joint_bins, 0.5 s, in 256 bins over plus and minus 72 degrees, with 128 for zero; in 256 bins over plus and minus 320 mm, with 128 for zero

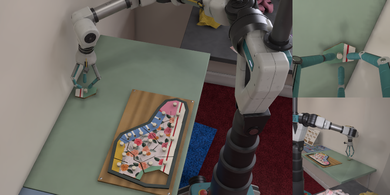R joints 68 56 -79 77 -104 74 -129, 587 -353 56, 12 -4 -99, 87 -49 12, 29, tips 0 -21 199, 18 10 199, -18 10 200. Torso joints 412. Base. Camera 462 1004 1420, -7 -68 -73, -100 9 1

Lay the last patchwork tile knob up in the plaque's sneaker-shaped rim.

127 127 128 127 128 127 128 42 128 128 128 128 128 128 128 128 128 128 128 128 128
